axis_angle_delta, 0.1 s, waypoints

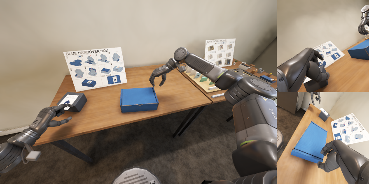R 558 -266 939, 0 0 -100, 30 95 -1, 29, tips 15 25 125, 21 69 125, 4 69 125, -13 70 122, -28 72 109. L 465 251 920, 62 -49 -62, -61 21 -77, 31, tips 15 -15 124, 15 -79 125, 6 -44 75, -10 -40 67, -22 -39 60. Base. Head -14 39. Camera 121 -20 1331, 70 -19 -69, -24 -97 2

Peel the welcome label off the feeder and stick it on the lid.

right position: -0.1 -0.1 0.0; rotation: 0.13 -0.11 -0.99 0.3; gripper: 2.9; thumb: 0.0 0.0 0.0; index: 0.0 0.0 0.0; middle: 0.0 -0.1 0.0; ring: 0.0 0.1 0.0; little: 0.0 0.1 -0.1
left position: 1.3 7.0 -0.8; rotation: 0.40 0.71 0.58 1.8; gripper: 3.2; thumb: 0.0 0.1 0.0; index: 0.0 -0.1 0.0; middle: 0.0 0.0 -0.1; ring: 0.0 0.0 -0.1; little: 0.0 0.0 0.1
base: 0.0 0.0 0.1
head: 0.5 0.0
